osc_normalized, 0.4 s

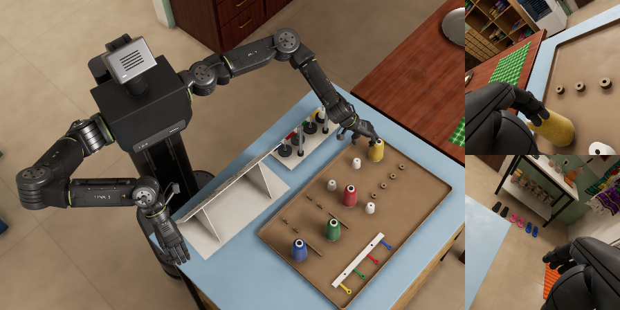R 534 -119 396, 0 0 -100, 100 0 0, 81, tips 13 -10 103, 18 89 104, 3 90 105, -11 90 102, -24 88 86. L 420 639 129, 0 0 -100, -57 -82 0, 42, tips 13 -12 104, 20 -67 105, 6 -67 106, -8 -34 56, -18 -33 50. Base. Camera 1179 -143 1763, -51 18 -84, 49 86 -11

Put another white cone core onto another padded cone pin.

[0.002, 0.002, -0.001, 0.000, 0.000, 0.000, -1.00, 0.000, 0.000, 0.000, 0.000, 0.000, 0.000, 0.000, 0.000, 0.000, 0.000, 0.000, 0.000, 0.000, 0.000, 0.000, 0.030, -0.054, -0.186, 0.000, 0.000, 0.000, -0.05, 0.000, 0.000, 0.000, 0.000, 0.000, 0.000, 0.000, 0.000, 0.000, 0.000, 0.000, 0.000, 0.000, 0.000, 0.000, 0.000, 0.000, 0.000]
